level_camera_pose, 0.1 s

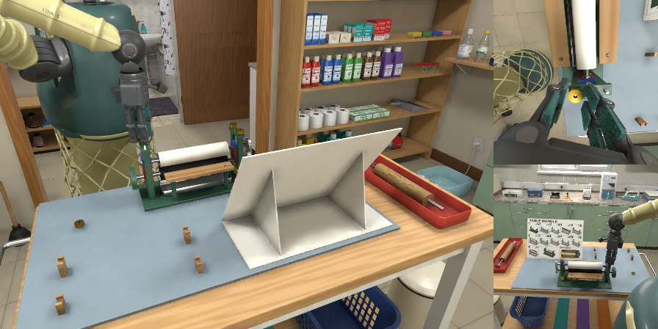R -299 371 904, -1 100 0, 3 0 -100, 33. Base. Camera 1439, 0 46 89, 100 0 0
R425593476499600500503500400033 B500500500

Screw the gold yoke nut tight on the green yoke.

R425593476499600499549500413033
